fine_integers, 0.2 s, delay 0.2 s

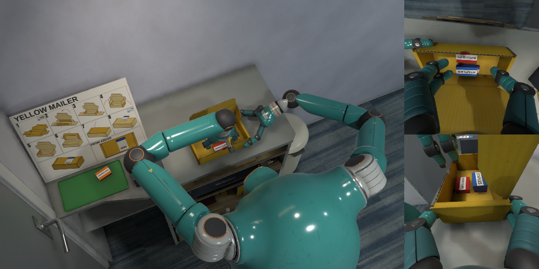R 445 -62 881, -1 92 -40, 100 1 1, 104, tips 0 -61 146, 12 60 147, -12 61 147. L 405 45 944, 18 0 -98, -2 100 -1, 73, tips 0 44 146, 12 -49 147, -12 -43 147. Base. Camera -247 338 2332, 45 -16 -88, -39 -92 -4
44480,-6216,88136,-14950,-15181,-9874,10392,0,-6070,14600,1152,6011,14695,-1152,6051,14695,40521,4463,94388,-304,29604,-89,7256,0,4371,14559,1151,-4917,14661,-1152,-4274,14658,0,0,0

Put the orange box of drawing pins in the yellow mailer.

44488,-6165,88110,-14960,-15180,-9881,8897,0,-3338,14705,1151,3584,14810,-1151,3734,14801,40213,13832,96248,-715,29667,12,6742,0,4239,14561,1151,-4366,14669,-1151,-4135,14658,8,0,1
